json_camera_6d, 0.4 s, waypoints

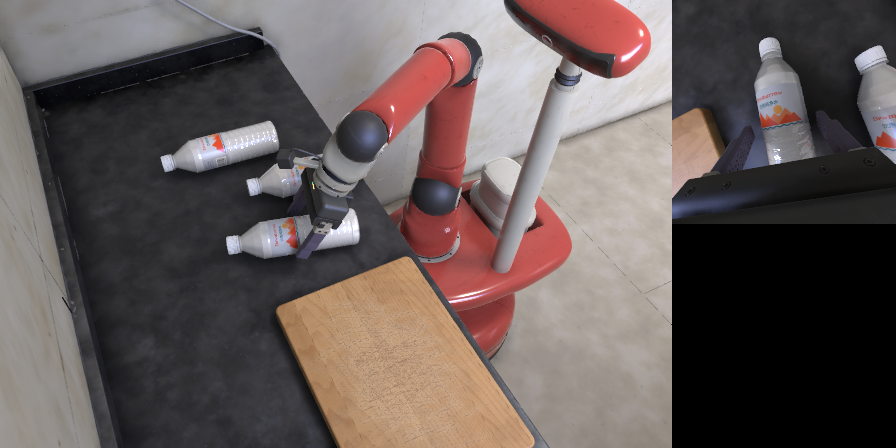R -63 10 1041, -46 63 63, -20 -76 62, 86. Camera 1635, 0 -64 -77
{"arm": {"position": [-0.063, 0.010, 1.041], "rotation": [-0.868, -0.160, -0.470, -0.197, -0.758, 0.622], "gripper": 0.086}}

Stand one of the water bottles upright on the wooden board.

{"arm": {"position": [-0.075, 0.026, 1.058], "rotation": [-0.868, -0.164, -0.468, -0.197, -0.753, 0.628], "gripper": 0.080}}
